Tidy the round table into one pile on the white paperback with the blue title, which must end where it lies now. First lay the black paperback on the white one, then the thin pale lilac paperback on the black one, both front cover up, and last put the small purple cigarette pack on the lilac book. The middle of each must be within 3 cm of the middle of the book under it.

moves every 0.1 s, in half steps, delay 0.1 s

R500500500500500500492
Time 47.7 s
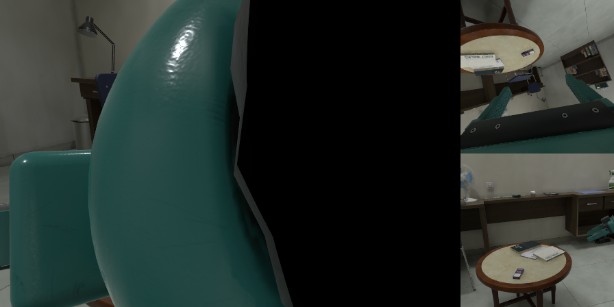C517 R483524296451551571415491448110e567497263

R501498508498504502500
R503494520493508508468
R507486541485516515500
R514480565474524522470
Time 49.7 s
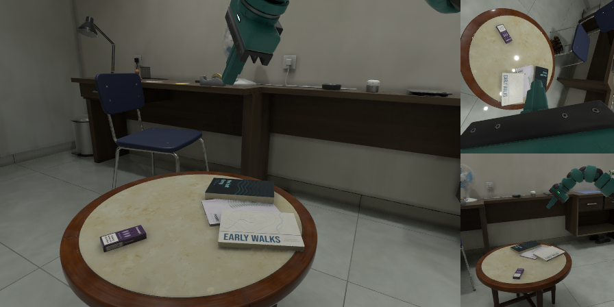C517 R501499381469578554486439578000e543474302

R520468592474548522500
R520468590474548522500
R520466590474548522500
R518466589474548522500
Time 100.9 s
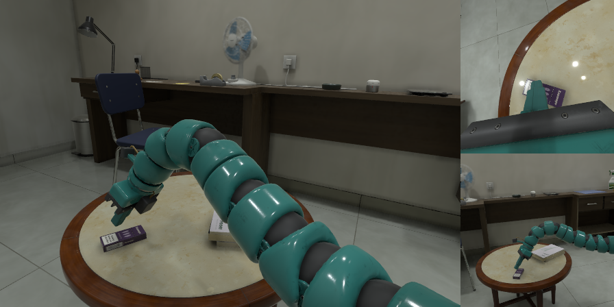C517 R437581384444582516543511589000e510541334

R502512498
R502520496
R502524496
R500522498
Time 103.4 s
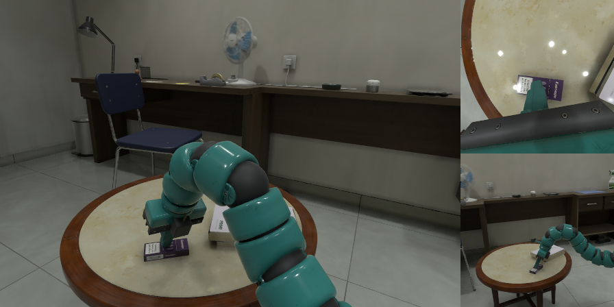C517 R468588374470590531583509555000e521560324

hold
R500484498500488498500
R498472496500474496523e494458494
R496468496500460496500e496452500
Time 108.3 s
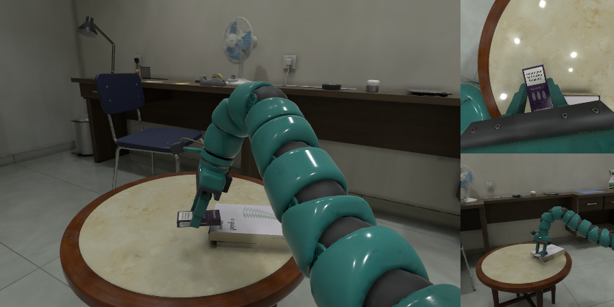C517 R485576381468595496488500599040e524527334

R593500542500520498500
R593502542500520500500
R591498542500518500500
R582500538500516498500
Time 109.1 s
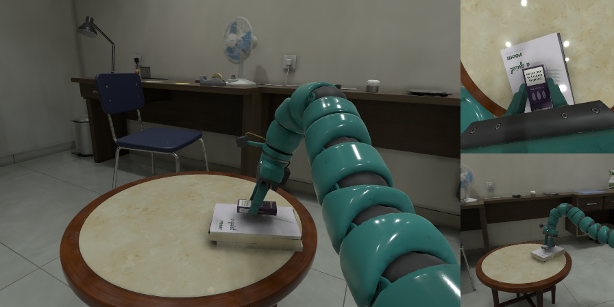C517 R517576396468595502510501599040e543526341

hold
hold
R498502498
R498508496
R496518496
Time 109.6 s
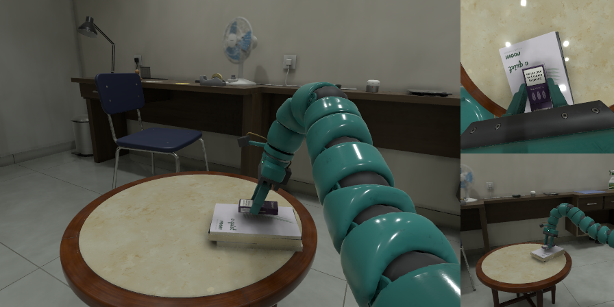C517 R517577396468595502510501599040e543527341

R496522496
R496518496
R496512496
Re494498498
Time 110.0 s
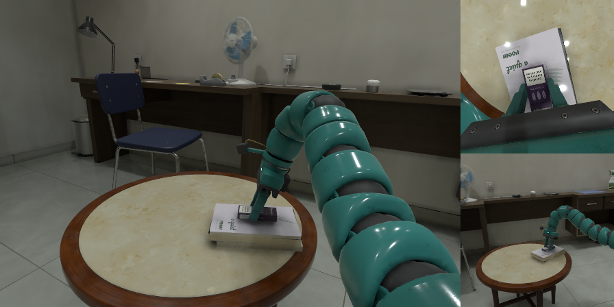C517 R517581395468595502510501599040e543529340

hold
hold
hold
R500498500500500500522
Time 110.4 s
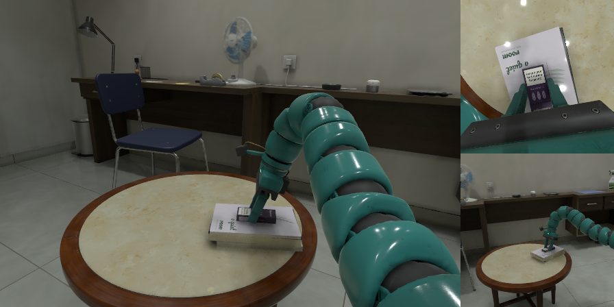C517 R516582395468595502510501599040e542529340

hold
hold
hold
hold
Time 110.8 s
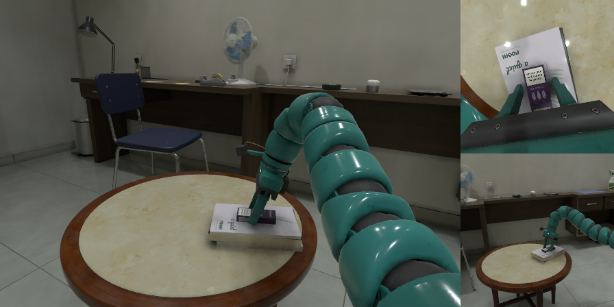C517 R516582395468595502510501599062e542529340

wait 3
R500496498
R500486498e500486500
R500470500e500474502
R500458500e498460500
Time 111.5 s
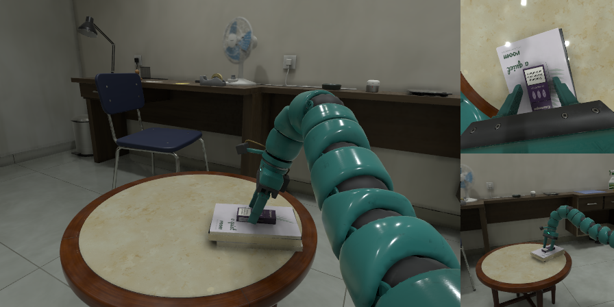C517 R516578395468595502510501599062e542526340

R500450498e498452500
R498438498e498444502
R500442500e498448502
R500450498e498452502
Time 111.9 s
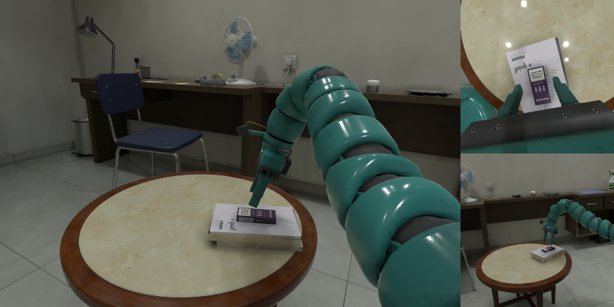C517 R516567395468595503510501599062e543515340

R498454498e498454500
R498452498e498454500
R500454498e498458500
R500456498e498458502
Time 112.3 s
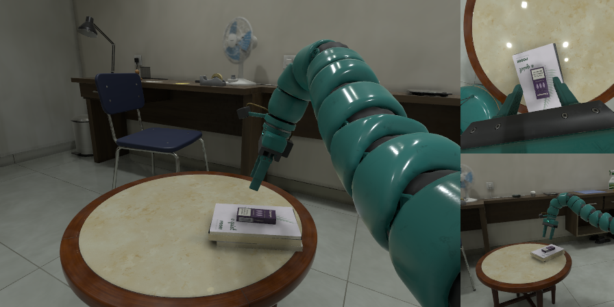C517 R516558395468595502510501599062e542507340

R498456498e498458500
R498462498e498460500
R500474498e498470500
R500488500e500486500
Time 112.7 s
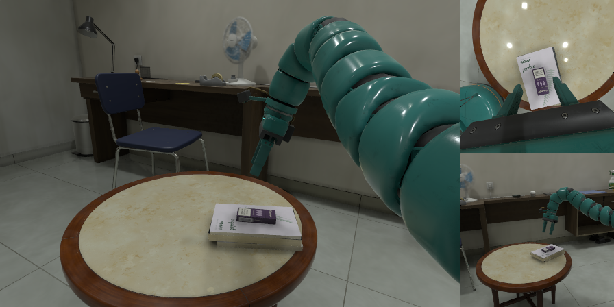C517 R516550395468595502510501599062e542498340

R500496500
hold
hold
hold
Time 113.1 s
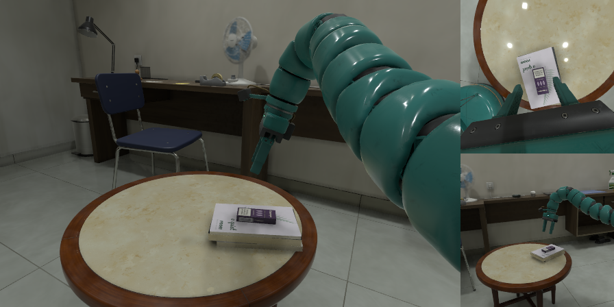C517 R516549395468595502510501599062e542497340

hold
hold
hold
hold
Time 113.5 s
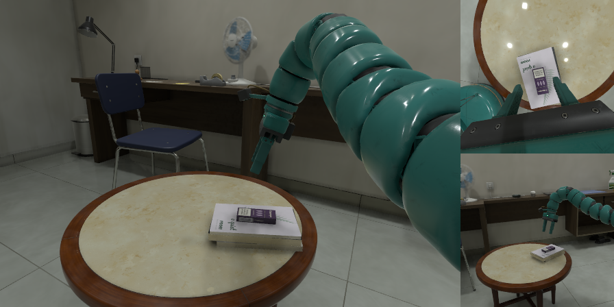C517 R516549395468595502510501599062e542497340

hold
hold
hold
hold
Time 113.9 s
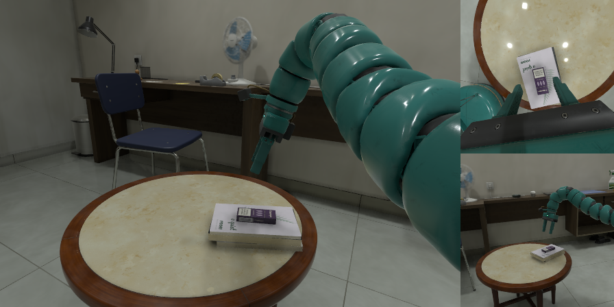C517 R516549395468595502510501599062e542497340

done
